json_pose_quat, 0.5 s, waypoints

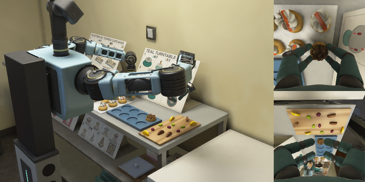R 480 -237 165, 0 28 -96, -100 -1 0, 18, tips 19 -17 109, 19 17 109, -19 17 109, -19 -17 109. L 580 190 41, 0 0 -100, 100 1 0, 35, tips 19 25 131, 19 -26 131, -19 -24 130, -19 23 130. Base. Camera -552 -1180 774, 60 70 -37, 76 -65 -1
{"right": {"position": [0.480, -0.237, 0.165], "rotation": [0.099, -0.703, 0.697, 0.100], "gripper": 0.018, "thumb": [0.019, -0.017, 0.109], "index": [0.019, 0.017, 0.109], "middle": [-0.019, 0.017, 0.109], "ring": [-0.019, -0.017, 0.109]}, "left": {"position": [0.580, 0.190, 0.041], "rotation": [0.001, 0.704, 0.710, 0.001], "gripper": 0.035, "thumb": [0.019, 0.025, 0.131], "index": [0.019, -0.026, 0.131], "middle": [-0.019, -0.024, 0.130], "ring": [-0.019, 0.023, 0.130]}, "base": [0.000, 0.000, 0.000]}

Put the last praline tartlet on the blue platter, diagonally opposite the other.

{"right": {"position": [0.480, -0.237, 0.166], "gripper": 0.019, "index": [0.019, 0.018, 0.109], "middle": [-0.019, 0.018, 0.109], "ring": [-0.019, -0.018, 0.109]}, "left": {"position": [0.457, 0.130, 0.082], "rotation": [0.000, 0.704, 0.710, 0.000], "gripper": 0.019, "thumb": [0.019, 0.022, 0.131], "index": [0.019, -0.021, 0.130], "middle": [-0.019, -0.022, 0.130], "ring": [-0.019, 0.022, 0.130]}}
